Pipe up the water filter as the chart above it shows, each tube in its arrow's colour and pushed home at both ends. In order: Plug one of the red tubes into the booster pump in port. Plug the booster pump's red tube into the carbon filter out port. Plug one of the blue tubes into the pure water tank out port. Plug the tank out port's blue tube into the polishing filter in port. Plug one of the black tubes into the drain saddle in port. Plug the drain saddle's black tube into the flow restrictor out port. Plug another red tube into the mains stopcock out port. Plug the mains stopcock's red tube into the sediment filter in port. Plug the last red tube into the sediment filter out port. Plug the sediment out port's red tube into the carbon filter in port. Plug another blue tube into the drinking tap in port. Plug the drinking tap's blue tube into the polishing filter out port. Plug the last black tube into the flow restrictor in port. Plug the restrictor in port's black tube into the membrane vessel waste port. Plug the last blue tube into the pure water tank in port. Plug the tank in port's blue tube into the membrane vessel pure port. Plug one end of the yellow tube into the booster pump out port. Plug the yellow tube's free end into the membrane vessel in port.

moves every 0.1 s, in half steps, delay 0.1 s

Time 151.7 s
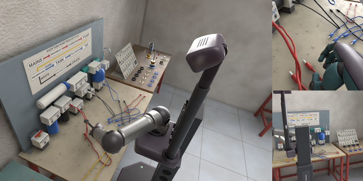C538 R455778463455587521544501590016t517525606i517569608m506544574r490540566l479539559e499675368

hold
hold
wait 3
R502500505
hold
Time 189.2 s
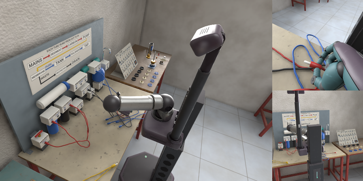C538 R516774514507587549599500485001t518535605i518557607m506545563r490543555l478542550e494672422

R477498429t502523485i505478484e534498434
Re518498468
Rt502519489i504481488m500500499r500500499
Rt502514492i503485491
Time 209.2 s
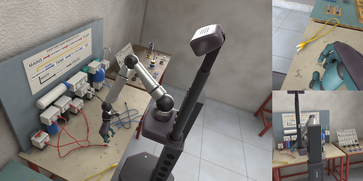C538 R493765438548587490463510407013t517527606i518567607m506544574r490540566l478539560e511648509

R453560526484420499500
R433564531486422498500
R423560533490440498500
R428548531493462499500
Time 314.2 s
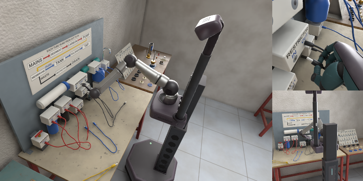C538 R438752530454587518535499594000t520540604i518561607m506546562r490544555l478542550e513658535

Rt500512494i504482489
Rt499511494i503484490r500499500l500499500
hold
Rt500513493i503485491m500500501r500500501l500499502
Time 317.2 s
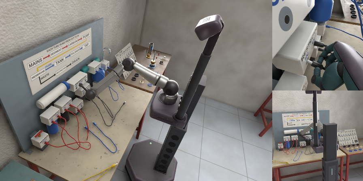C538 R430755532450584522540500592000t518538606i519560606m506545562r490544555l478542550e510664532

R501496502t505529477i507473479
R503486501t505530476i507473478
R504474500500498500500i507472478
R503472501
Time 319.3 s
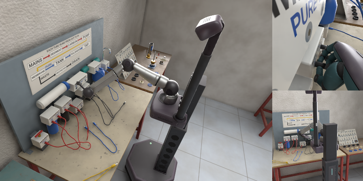C538 R426752533450584521539500592000t514541604i518563607m506545562r490543555l478542550e509664530

R504496500t503488502i500503500m500500508r500498507l501499505
R509488496t502484504i499507501m500501507l501499505
R520480491t503484504i499508501m500500505r500499505l500499503
R554476484500504500500t501492501i499506501m500500503r500500504e515470519
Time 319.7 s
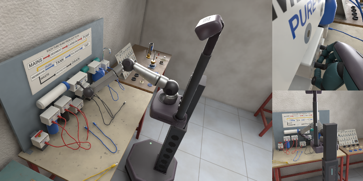C538 R426751533450584521539500592011t517529607i517566607m506545570r490541562l478540556e509663531

R591472479500508500500t500499499i500501500m500498504r500500503l500500502
R629476479500522500500m500499503
R654484487500534500500r500499502
R669498496499546498500i500499500l501500501
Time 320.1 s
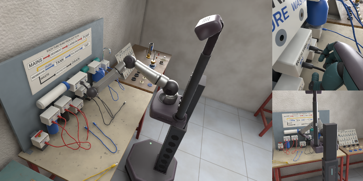C538 R439748530451584524544500590016t517525607i517569608m506544574r490541565l478540558e513656535

R676510506499554498500
R677520519498562496500
R676530526498568496500l500499501
R672538536498572496500e525516555
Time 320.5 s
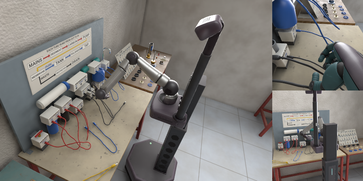C538 R465749531460584536567500574015t517525607i517568608m506544574r490540567l479540558e517653540

R668546541497576497500e529526564
R662554548497580497500e534532570
R654562554497582499500e538540575
R641568559497584499500
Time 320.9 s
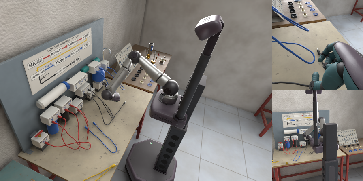C538 R490756538477585547590501544015t517525607i517568608m506544574r490540567l478539559e522657550

R625574564497584499500
R599584569497584497500
R570590574497580499500
R530584566497564499500
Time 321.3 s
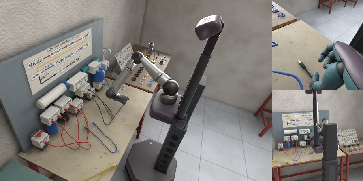C538 R509768548499586551600500501015t517525607i517568608m506544574r490540567l478539559e529665561

R498568554498544501500
R486544533498524501500
R488522517
R494508507500504500500
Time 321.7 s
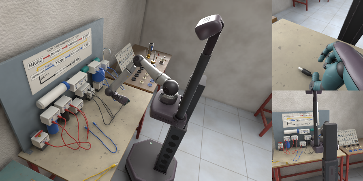C538 R510778556511587549597500477015t517525607i517568608m506544574r490540567l478539559e530673564

R499502503
hold
hold
hold
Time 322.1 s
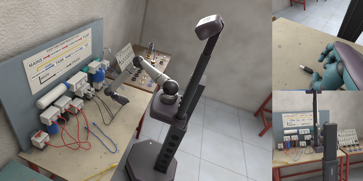C538 R510779556512586549597500476015t517525607i517568608m506544574r490540567l478539559e530673564

hold
hold
R501498497
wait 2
R505518515498498501500t500501500i500499500
R509536529496496502500
R511554534494494501500
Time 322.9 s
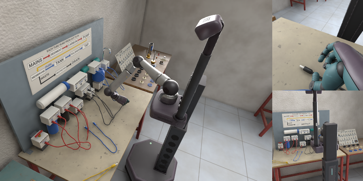C538 R510780557512587549597500477015t517526607i517568608m506544574r490540567l478539559e530675565

R510558531494494501500
R506554517
R504548509e500538504
R503536503498498501500
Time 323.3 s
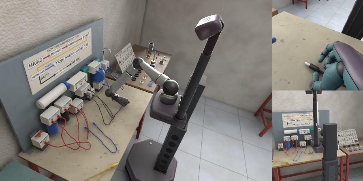C538 R511788561510588546598500479014t517526607i517568608m506544574r490540567l478539559e530680565

R503528501
hold
hold
hold
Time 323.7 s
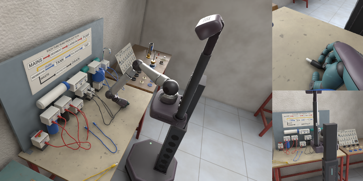C538 R511792561510588546598500480014t517526606i517568608m506544574r490540567l478539559e530683566

R502504499
hold
hold
Rt500504500i500495500
R502502499
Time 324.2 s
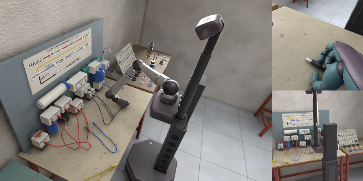C538 R511792561509588546598500480013t518527606i517567607m506544574r490540567l478539559e530683566

R502502499500498500500
Rt500503501i501496501
Ri500496501
Rt499498500i500495500
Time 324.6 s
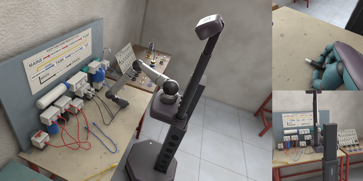C538 R511792561509588546598500481006t518531606i518562608m506544574r490540567l478539559e530683565

R502502499500498500500t499496500i500495500
Ri501495500
Ri500495500
R500502500501498502500i500495501
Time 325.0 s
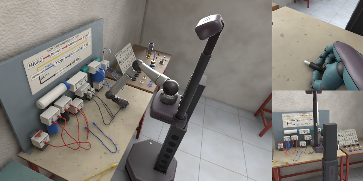C538 R511792561509588546598500481006t518528606i519556608m506544574r490540567l478539559e530683565

Ri500498500
R500500500t500512495i502490493m500500499r500501498l500500499
R500494500500502500500t503526487i505480483m500500497r500500497l501500497
R501484497500504500500t504533479i507474475
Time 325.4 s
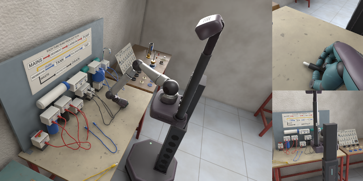C538 R511792561508588546598500482002t518531605i519554607m506544573r490540565l478539558e530683565

R511462491500502500500t504529482i506475478m500500497r500500497l501501497
R524440480500496500500t503525485i505476482m500500497r500500497l501501497
R544414462500486500500t503519489i505478485m500500497r500500497
R559392447500476500500t502515491i504481488m500500497r500500497l500500498
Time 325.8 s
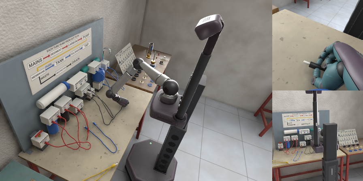C538 R513785559508588546599500483000t518534606i519556609m507544569r490540561l479540555e532676567

R560376429502464499500t502513492i504482488m500500497r500500497l500500498e519390494
R551368418502454499500t502516489i505479485m500500497l500500498e510388478
R526366412502444499500t502520487i505477482m500500497r500501497l500501498e498394461
R500364412502436499500t502523484i506474479m500500497e489396446
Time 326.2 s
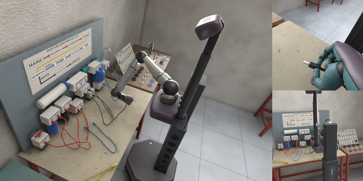C538 R521766548498588547600500504001t518534606i518556609m507544566r490540558l479540552e534659564

R469368417502430499500t503525482i507472476e485404437
R446372424502428499500t504528478i508471472m500501498r499501499l500501499e486410434
R424378433503428501500t504529477i508470470e491418436
R406384443503430501500r500501499
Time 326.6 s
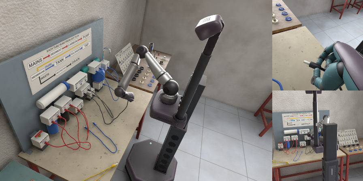C538 R513747536481588544592500540000t518536605i518557608m507545563r490541557l478541551e532645555

R391392457503432501500t504527479r500502499
R378400467503436501500
R367408479503440501500
R361418488501444502500e507468477
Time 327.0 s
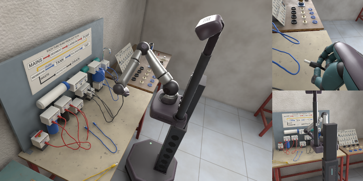C538 R495731529467587535573500569000t518537605i518558608m507545563r490543556l478542551e533635548

R354428498501448502500e504482485
R350438508501452502500e498494490
R345450517501456502500e488508492
R342464523501460502500
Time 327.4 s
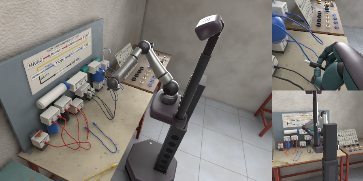C538 R472721529458587526553500585000t518537605i518558608m507545563r490543556l478542551e533633546

R341484532501466502500
R345502537501472502500
R368514538501480502500
R398518533
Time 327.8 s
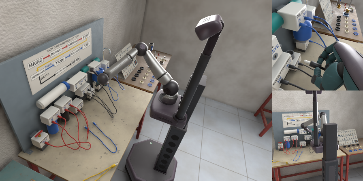C538 R448720533455587519538500592000t518537605i518558608m507545563r490543556l478542551e527639544

R438514524502492504500
R469510514
hold
Rt503523484i508470475
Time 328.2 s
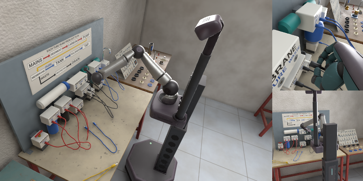C538 R440722536453587518535500594000t518537605i518558608m507545563r490543556l478542551e524642543

Rt503519487i507472479m500501498r500501498l500501499
Rt502516490i506475483m500501497l500501498
Rt501512493i505478487m500501498
Rt500510494i504480488l500501500
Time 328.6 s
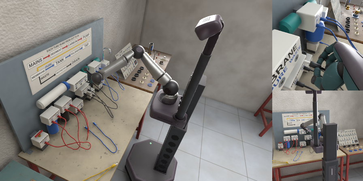C538 R440722536453586518535500594001t518535606i518557608m507546560r490544554l478543549e524642543

Rm500500501r500500501l500500501
R505498502
hold
Rt502513492m500499501l501499501
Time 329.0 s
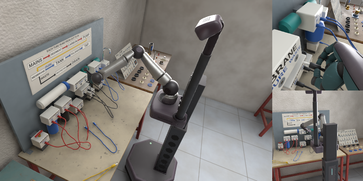C538 R440722536453586518535500594002t517534606i519556609m507546561r490544555l478543550e524642543

R503498501
hold
hold
hold
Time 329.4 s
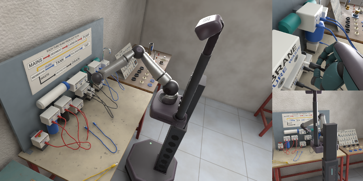C538 R440722536453586518535500594001t517534606i519556609m507545562r490544555l478542550e525642543

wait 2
R489496509498502501500
R476492515
R471492518
R475494513500502500500
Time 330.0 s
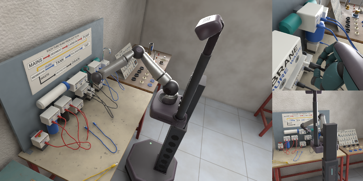C538 R438721537453586518536500593001t517534606i519556609m507545562r490544555l478542550e524643543

R483496510
R486498508
hold
Rt502514492i504480486m500500501
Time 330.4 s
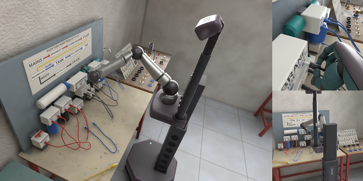C538 R435721539453587518536500593001t517534606i519556609m507545562r490544555l478542550e522644542

Rt503518490i505478483
Rt504521487i506475480
Rt505524484i507473477
Rt506526481i508472474
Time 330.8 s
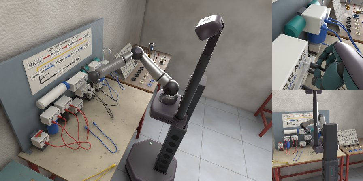C538 R435721539453587518536500593001t516534606i519556608m507545563r490544555l478542550e522645542

Rt506529478i508470470
R504496500i508470471
R514496496t506528479
R522496495
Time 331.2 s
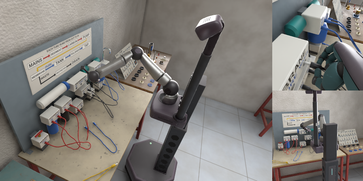C538 R435721539453586518536500593000t516536605i519557607m507545563r490544555l478542550e523644542

R527498492t506526480i508469472
R524498494t505523484i507471477m500501499
Rt504519488i506474481m500501498r499501498l500501499
R508498499t503515491i505477485m500501497
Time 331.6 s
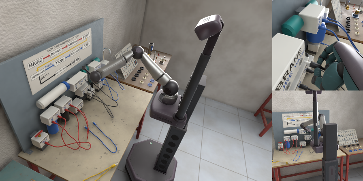C538 R438721538453586518536500593000t517536605i519557607m507545562r490544555l478542550e524643543

Rt502511494i504480488m500500498
Ri504481488m500499500r500499500
hold
hold
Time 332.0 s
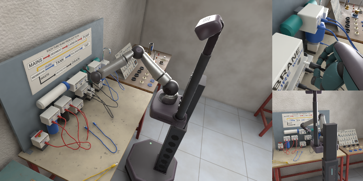C538 R438721538453586518536500593001t518534606i519556608m507545560r490544554l478543549e524643543

R495500504t502513492m500500502r500500501l501499501
R490502507499498498500
R486502508e493516503
R485500507
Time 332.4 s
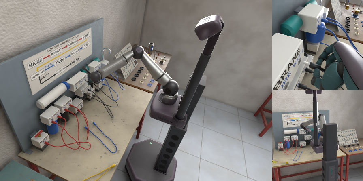C538 R437721538453587518536500593001t518534606i519556608m507545562r490543555l478542550e523643543

R485500507
R488498508
R492500506
R495498504t502515492i504481487
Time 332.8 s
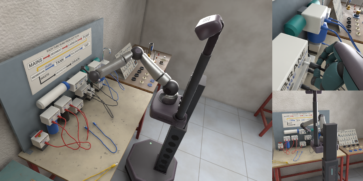C538 R435722539454587517536500593001t517534606i519556608m507545562r490543555l478542550e523645543

Rt503518489i505478484
Rt504521487i506476481
Rt505524484i506474478
Rt506527481i508472475
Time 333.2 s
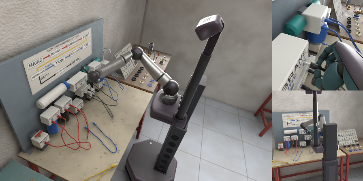C538 R435722539454587517536500593001t516535606i519556608m507545562r490543555l478542550e522645543

Rt506529478i508470471
R506496499
R514496496
R522496495
R527498492t506526481i508469474
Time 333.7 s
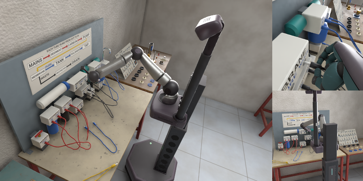C538 R435722539454587517535500594000t517536605i519557608m507545562r490543555l478542550e523645543

R524498494t505522484i507472477m500500499r500501499l500501500
Rt504519488i506474482m500501498r500501498l500501499
Rt503515491i505478485
Rt502511494i504481489
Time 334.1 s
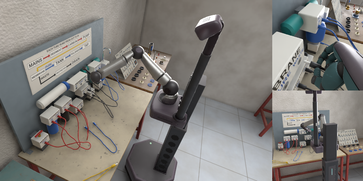C538 R438722538454587517535500593001t518536605i518557608m507546561r490544554l478543550e524643544

Rr500500501
Rt502512493m500499501l500499501
hold
R496496502501498502500
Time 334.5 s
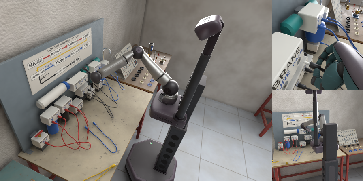C538 R438722538454587517536500593001t518534606i519556608m507546561r490544555l478542550e524643544

R490494502502496504500
R484492503
R485494505
R485496505
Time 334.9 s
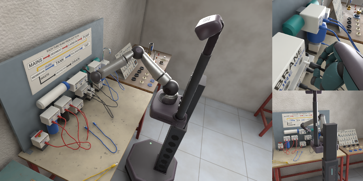C538 R436721538452586517534500594001t518534606i519556608m507545562r490544555l477542550e524644543

R487498506
R491498504
R495498504t502514492i504482488m500500501r500499500l501500501
Rt503517490i505479485
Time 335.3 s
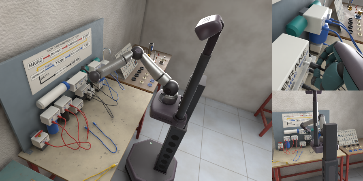C538 R435721538452586517534500594001t517534606i519556608m507545562r490544555l477542550e523644543

Rt504520487i506476481
Rt505523484i507474478
Rt505526482i507472475
Rt506529478i508470471
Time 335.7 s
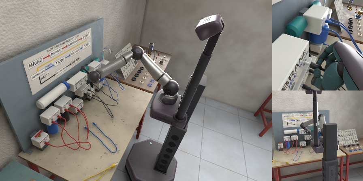C538 R435721539452586517534500594001t517534605i519556608m507545562r490543556l478542551e523644543

R501498502
R510498498t506528479
R518496496
R525496493
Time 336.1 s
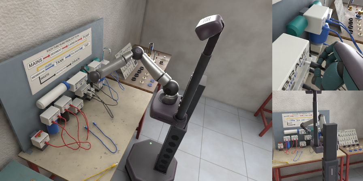C538 R435721538452586517534500594000t518536605i519557608m507545562r490543556l478542551e523644543

R525498493t504526481i508469473
Rt504522485i507472478m500500499r500501499l500501499
Rt503519488i506474481m500501498r500501498l500501498
Rt503515491i505478485
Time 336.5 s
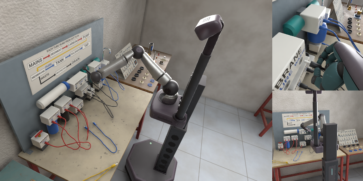C538 R438721537452586517534500594000t518536605i518557608m507545562r490543555l478542550e524643543

Rt502511494i504481489
Rm500500501r499500500l500500501
hold
R501500502499498498500i504482488m500499501r500500501l501499501
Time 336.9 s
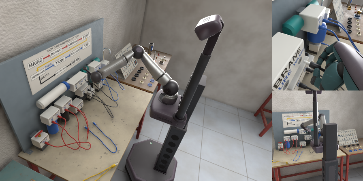C538 R438721537452586517534500594002t518534606i519556608m507546561r490544554l477543549e524643543

R496504506497496493500
R492506510495496489500
R488506512
R485502511
